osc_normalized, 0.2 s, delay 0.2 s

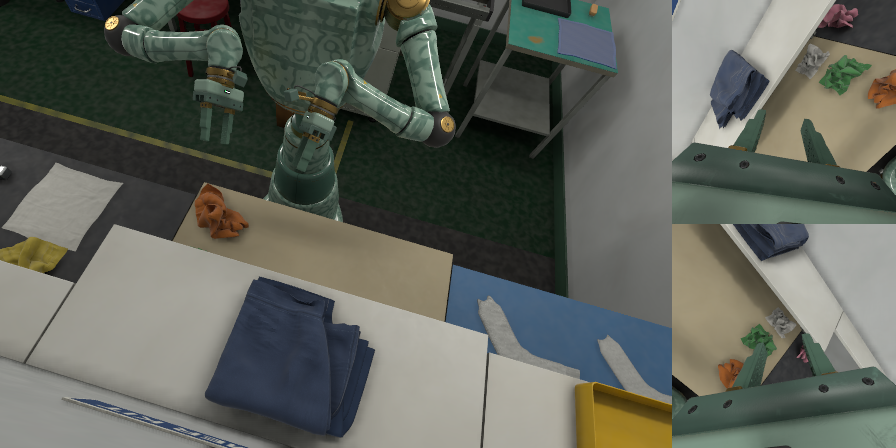R 440 -107 478, 80 12 -59, 58 -44 68, 50. L 443 105 473, 78 -15 -61, -62 -39 -69, 50. Base. Camera 951 255 1198, -46 -3 -89, -26 96 10

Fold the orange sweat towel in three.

[-0.034, -0.077, 0.002, 0.054, 0.133, -0.130, 0.09, 0.009, -0.047, 0.001, 0.028, 0.143, -0.027, 0.09, 0.000, 0.000, 0.000]
